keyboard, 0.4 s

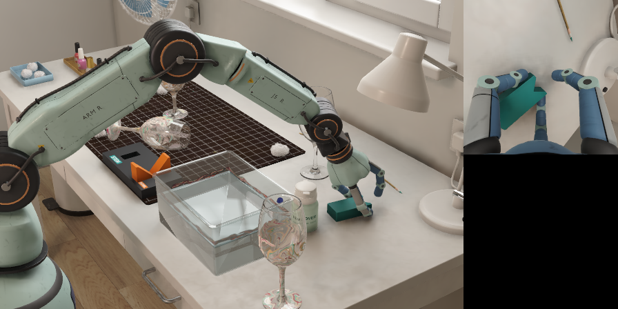R 275 856 1406, 45 88 18, 74 -24 -63, 47, tips 0 -32 146, 25 15 146, -28 17 146. Base. Camera 878, -1 46 89, 100 3 0

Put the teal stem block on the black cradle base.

> a7 r21 s3 k4 e1 j8 x15
